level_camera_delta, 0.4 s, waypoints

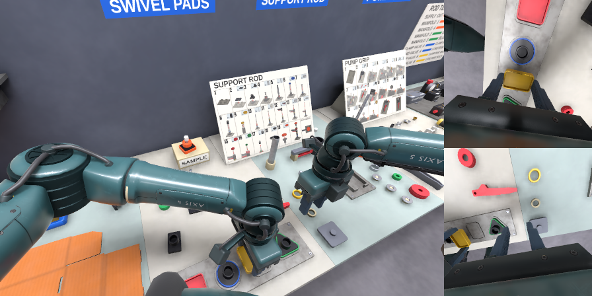R 220 429 285, 0 100 -1, 91 0 41, 35. L 62 480 188, -1 100 0, -39 -1 92, 56. Base. Camera 536, 0 65 76, 100 0 0

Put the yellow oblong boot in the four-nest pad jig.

R500500500 L514507504500499500490 B500500500
